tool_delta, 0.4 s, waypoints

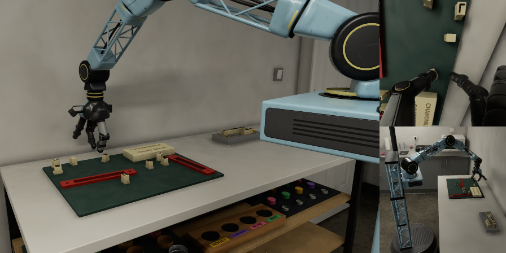R -351 323 1125, -3 100 4, -69 -5 72, 27, tips 0 -26 176, 30 123 159, 0 24 178, -30 125 157. Base. Camera 395, 0 21 98, 100 -2 0

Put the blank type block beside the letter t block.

R587518505500500499501t500499500i500503498m500500500r500500500 B500500500
